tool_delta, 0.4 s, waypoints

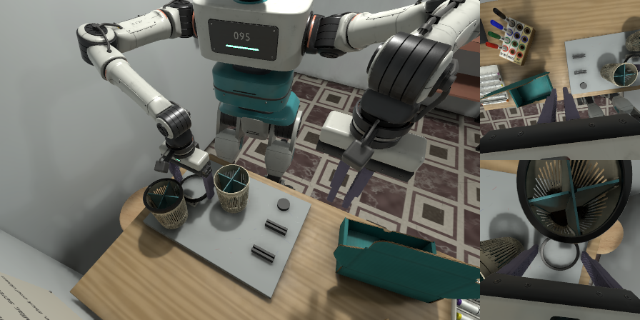R -161 629 426, 0 100 0, -87 0 50, 111. L 174 406 245, 0 100 0, -87 0 49, 16. Base. Camera 664, -3 77 64, 100 3 0

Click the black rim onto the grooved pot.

R500500497500500500469 L500500500500500500500 B500500500
